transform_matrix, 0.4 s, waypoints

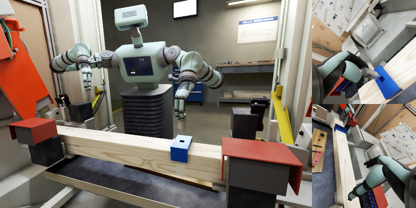R 527 -111 798, -1 0 -100, 82 58 -1, 81, tips 13 -10 103, 18 89 104, 3 90 105. L 641 341 710, 0 0 -100, -100 8 0, 19, tips 13 -23 104, 18 -54 105, 4 -55 105. Base. Camera 1166 414 870, -93 -29 -21, -28 96 -4
right matrix: -0.576 0.817 -0.007 0.527 0.817 0.576 -0.005 -0.111 0.000 -0.008 -1.000 0.798; gripper: 0.081; thumb: 0.013 -0.010 0.103; index: 0.018 0.089 0.104; middle: 0.003 0.090 0.105
left matrix: -0.082 -0.997 0.004 0.641 -0.997 0.082 -0.001 0.341 0.000 -0.004 -1.000 0.710; gripper: 0.019; thumb: 0.013 -0.023 0.104; index: 0.018 -0.054 0.105; middle: 0.004 -0.055 0.105
base: 0.000 0.000 0.000

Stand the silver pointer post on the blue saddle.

right matrix: -0.576 0.817 -0.006 0.527 0.817 0.576 -0.004 -0.111 0.000 -0.008 -1.000 0.798
left matrix: -0.082 -0.997 0.009 0.640 -0.996 0.082 0.026 0.340 -0.027 -0.007 -1.000 0.696; gripper: 0.004; thumb: 0.014 -0.039 0.100; index: 0.017 -0.046 0.103; middle: 0.004 -0.049 0.103
